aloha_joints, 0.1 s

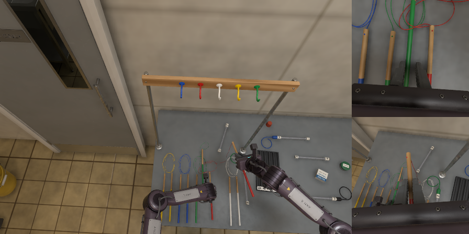R joints 121 59 -105 109 -62 -1 -50, 590 -208 355, 59 22 -78, 24 -97 -9, 9. L joints 82 -1 -114 78 -59 -26 -15, 509 -63 16, 39 -3 -92, -6 -100 0, 21. Torso joints 714. Base. Camera 215 118 1533, 45 -2 -89, -3 -100 0
[1.435, -0.010, -1.994, 1.365, -1.024, -0.446, -0.266, 0.19, 2.118, 1.023, -1.830, 1.904, -1.090, -0.020, -0.868, 0.08, 0.714, 0.000, 0.000, 0.000]

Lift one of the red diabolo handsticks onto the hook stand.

[1.435, -0.010, -1.994, 1.365, -1.024, -0.446, -0.266, 0.19, 2.118, 1.023, -1.830, 1.904, -1.090, -0.020, -0.868, 0.00, 0.714, 0.000, 0.000, 0.000]
